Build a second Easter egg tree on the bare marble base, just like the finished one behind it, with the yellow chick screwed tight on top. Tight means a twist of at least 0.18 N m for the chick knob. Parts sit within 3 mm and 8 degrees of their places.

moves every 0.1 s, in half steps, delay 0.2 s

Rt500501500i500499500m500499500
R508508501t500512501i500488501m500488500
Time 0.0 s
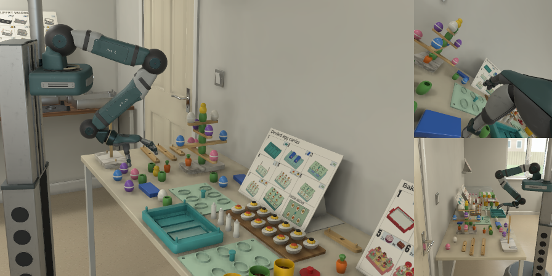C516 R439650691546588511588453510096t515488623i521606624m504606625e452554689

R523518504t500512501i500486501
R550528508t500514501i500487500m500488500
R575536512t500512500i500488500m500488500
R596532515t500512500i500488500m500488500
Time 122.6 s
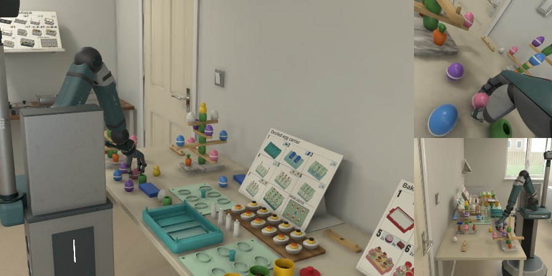C516 R425683735493600505560500580033t515523624i521571625m504571625e394552673

R481448505500496500500i499491498
R461442512500490500500
R435446522500482500500
R411454528500476500500
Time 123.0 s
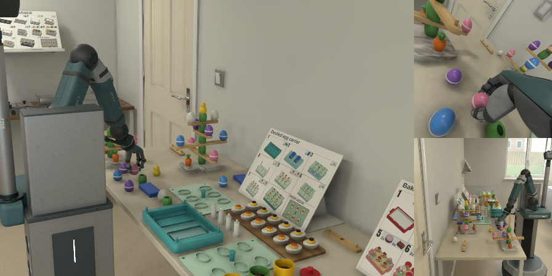C516 R424676735493600505559500581032t515523624i521571625m504571625e390548667

R400462534500474500500
R396464537500474502500
R398468545500474502500
R399472552500474502500
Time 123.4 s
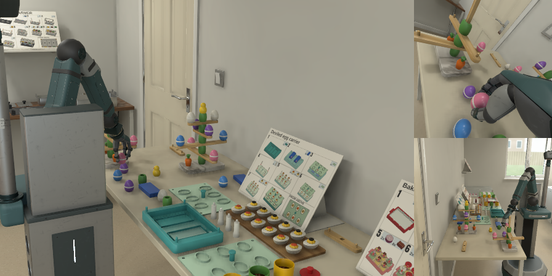C516 R407666741493600504545499589032t515523624i521571625m504571625e382544660

R405480564500476502500
R411486575500476502500
R416490582500478500500
R420494585500482502500
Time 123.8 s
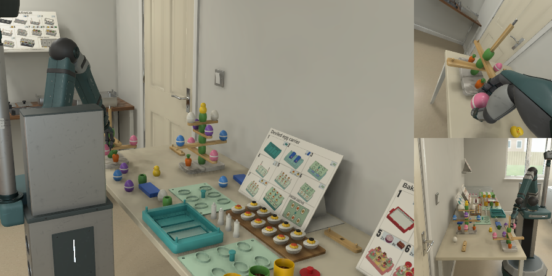C516 R388660751492600502528500596032t515523624i521571625m504571625e376544661

R422496585500484502500
R427498578500486502500
R443500562502488500500
R460502543502492500500
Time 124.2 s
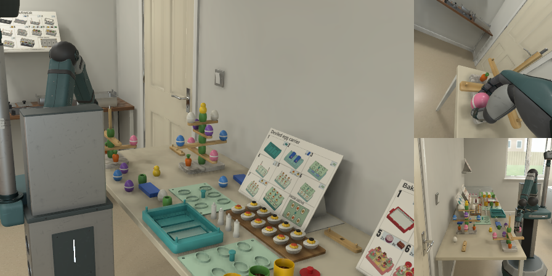C516 R372658768492600501514501599032t515523624i521571625m504571625e373548672

R477502522
hold
hold
hold
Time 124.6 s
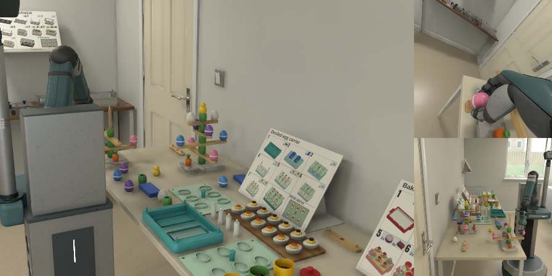C516 R363658778492600500508501600032t515523624i521571625m504571625e370552679

R500504500
R498510502
R498516502500500500500
R500518500
